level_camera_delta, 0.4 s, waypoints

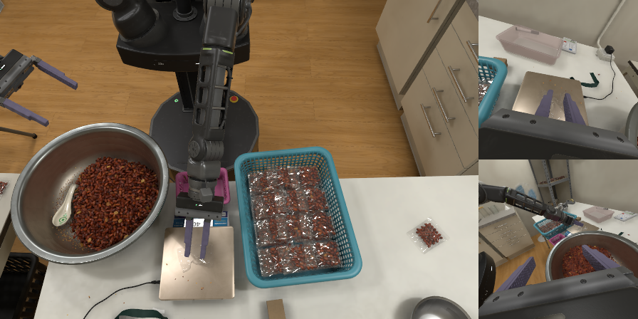R -453 621 523, 83 47 -30, -36 3 -93, 110. L -118 820 207, -13 63 -76, -99 -7 10, 27. Camera 919, -1 87 50, 100 1 0

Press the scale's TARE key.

R500500500500500500500 L486484547524509518473
